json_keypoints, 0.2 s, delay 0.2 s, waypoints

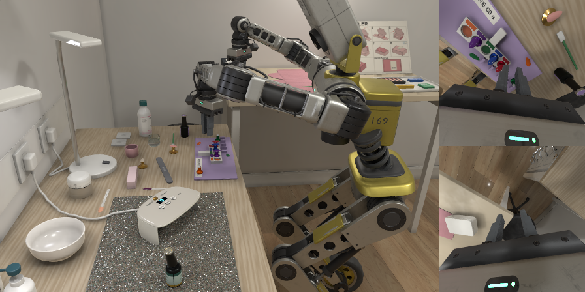R 386 -376 918, 0 0 -100, 50 87 0, 35. L 456 -18 817, 0 0 -100, 75 -66 0, 16. Base. Camera 240 1172 1314, 13 -90 -42, -99 -15 0
{"right": {"points": [385.5, -376.4, 1038.2, 372.0, -399.9, 918.1, 399.5, -352.4, 918.2]}, "left": {"points": [456.6, -17.8, 936.5, 469.6, -29.6, 816.5, 443.0, -5.9, 816.6]}, "base": [0.0, 0.0, 0.000]}

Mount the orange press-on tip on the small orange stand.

{"right": {"points": [385.1, -376.6, 1038.6, 371.8, -399.5, 918.4, 399.3, -351.9, 918.9]}, "left": {"points": [486.6, -41.3, 936.0, 504.0, -45.3, 816.0, 469.4, -36.6, 816.0]}, "base": [0.0, 0.0, -0.001]}
